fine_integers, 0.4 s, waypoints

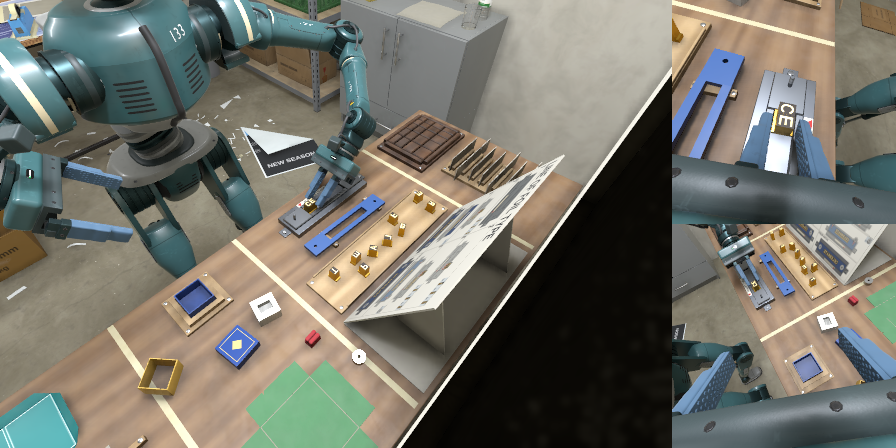R 364 -221 1139, 24 70 -67, 94 -33 0, 110. L 389 156 895, 1 -77 -64, -100 0 -1, 26. Base. Camera 855 -267 1534, -44 47 -76, 73 69 0
36422,-22113,113931,-20483,-14542,-9004,11000,38866,15555,89460,17020,-17033,8080,2608,0,0,0

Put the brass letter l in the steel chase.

36410,-22127,113935,-20481,-14542,-9006,11000,45151,16280,91709,20369,-17350,6548,2608,-16,-3,1
